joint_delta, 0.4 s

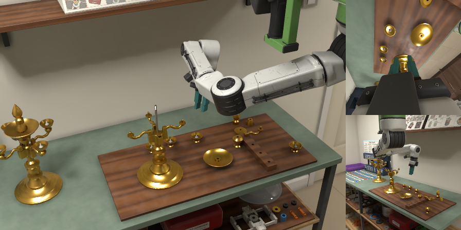R joints -79 72 86 90 -63 -101 52, 732 297 221, -10 18 -98, -87 -49 0, 23. Torso joints 597. Base. Camera -475 847 1035, 79 -28 -54, -36 -93 -4

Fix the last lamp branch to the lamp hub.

R548475587599516533417500 T499 B500500500
